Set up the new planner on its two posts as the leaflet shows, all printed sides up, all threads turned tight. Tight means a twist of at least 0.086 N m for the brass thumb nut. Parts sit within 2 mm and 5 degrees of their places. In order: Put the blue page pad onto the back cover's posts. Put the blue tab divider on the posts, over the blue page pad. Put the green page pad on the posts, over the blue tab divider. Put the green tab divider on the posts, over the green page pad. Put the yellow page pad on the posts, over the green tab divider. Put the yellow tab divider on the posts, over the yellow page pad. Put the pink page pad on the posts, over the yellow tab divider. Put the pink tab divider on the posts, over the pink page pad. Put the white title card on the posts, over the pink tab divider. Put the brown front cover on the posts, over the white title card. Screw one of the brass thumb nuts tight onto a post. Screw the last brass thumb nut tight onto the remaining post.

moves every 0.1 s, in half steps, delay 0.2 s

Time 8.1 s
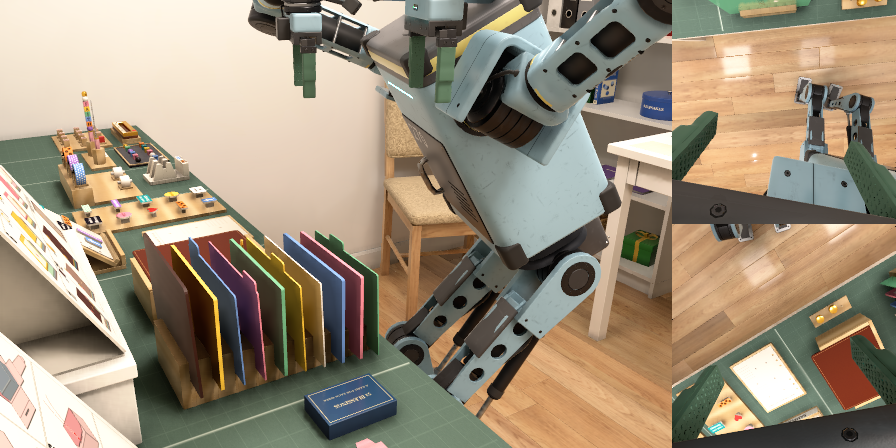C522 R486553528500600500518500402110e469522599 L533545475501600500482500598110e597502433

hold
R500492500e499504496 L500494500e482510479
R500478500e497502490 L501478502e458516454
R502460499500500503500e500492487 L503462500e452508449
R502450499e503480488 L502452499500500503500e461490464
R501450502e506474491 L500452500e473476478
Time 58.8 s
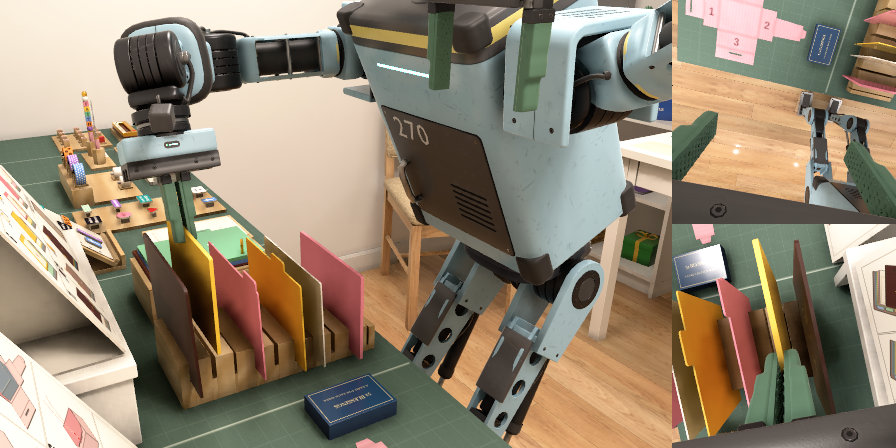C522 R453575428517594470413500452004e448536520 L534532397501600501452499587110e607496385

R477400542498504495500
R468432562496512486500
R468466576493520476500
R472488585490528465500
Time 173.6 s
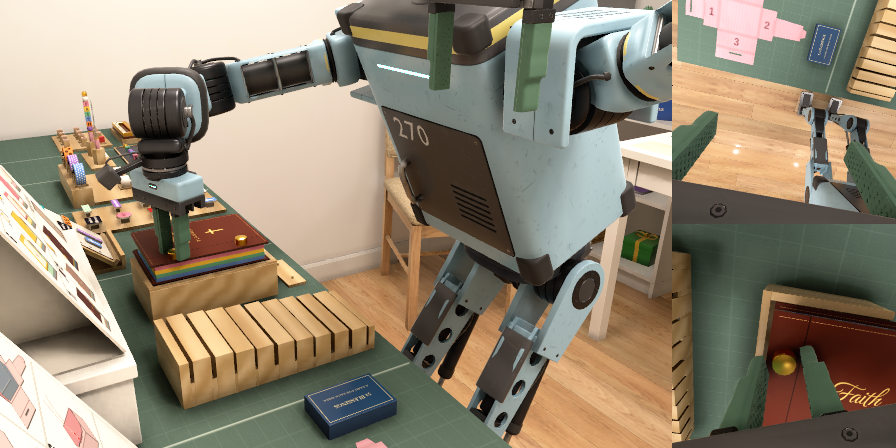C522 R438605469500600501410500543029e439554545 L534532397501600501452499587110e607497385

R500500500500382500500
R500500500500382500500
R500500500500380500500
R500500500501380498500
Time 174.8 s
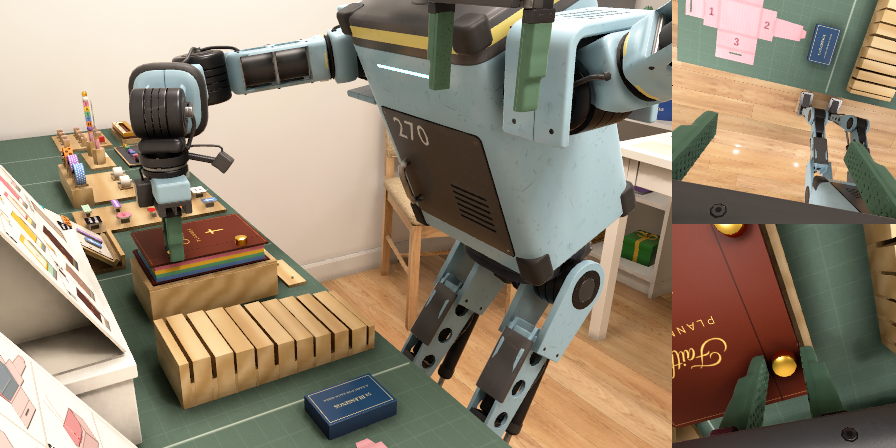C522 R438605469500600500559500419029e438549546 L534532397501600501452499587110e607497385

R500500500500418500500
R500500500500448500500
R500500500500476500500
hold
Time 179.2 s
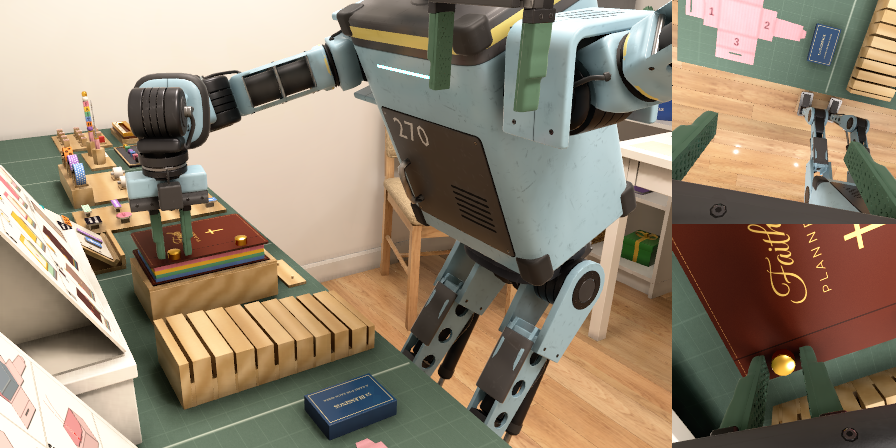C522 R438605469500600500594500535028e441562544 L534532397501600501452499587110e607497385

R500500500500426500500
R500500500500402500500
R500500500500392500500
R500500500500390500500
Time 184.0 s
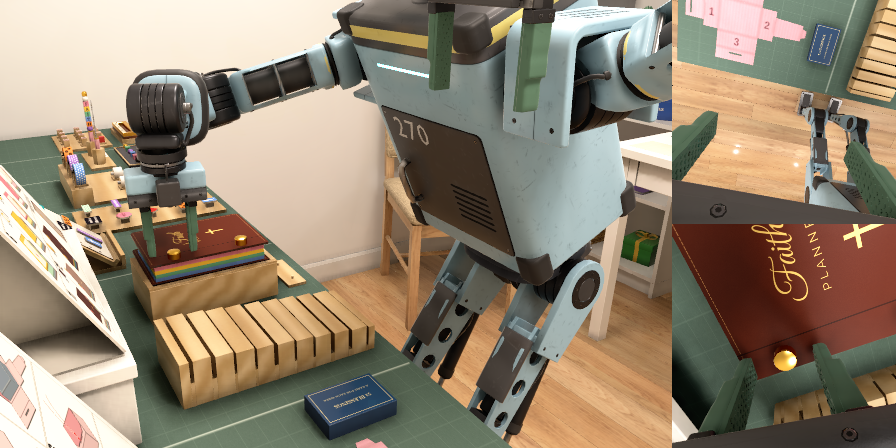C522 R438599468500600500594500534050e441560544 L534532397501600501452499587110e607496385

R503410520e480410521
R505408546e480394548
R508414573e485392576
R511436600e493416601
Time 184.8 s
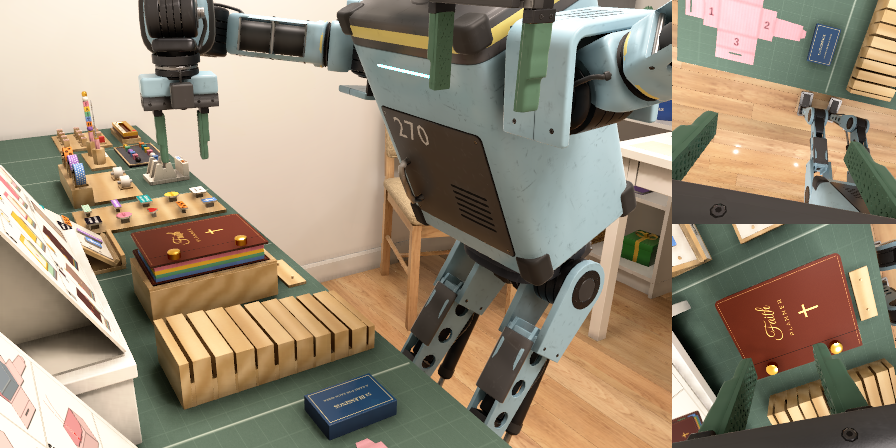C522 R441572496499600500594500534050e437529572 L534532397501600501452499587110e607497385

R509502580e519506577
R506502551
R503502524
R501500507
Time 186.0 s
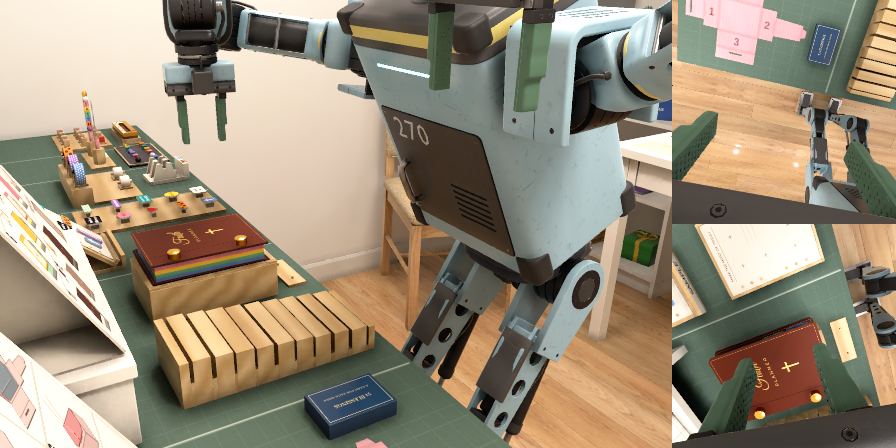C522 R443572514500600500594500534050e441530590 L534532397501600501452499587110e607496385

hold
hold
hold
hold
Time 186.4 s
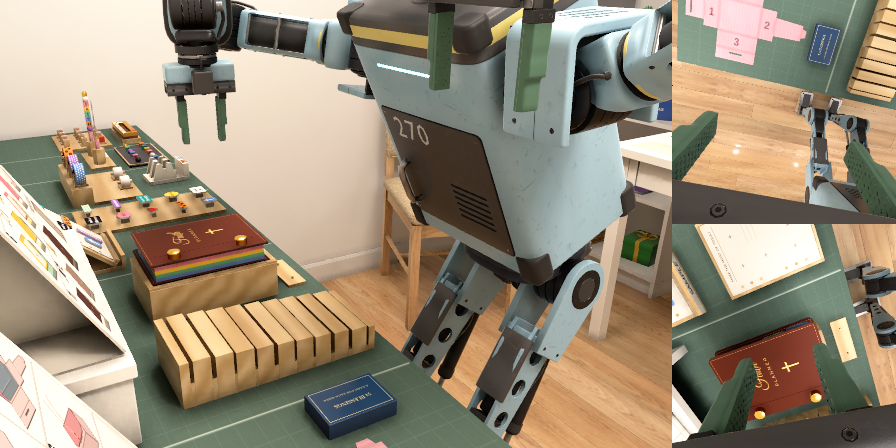C522 R443572514500600500594500534050e441530590 L534532397501600501452499587110e607496385

done
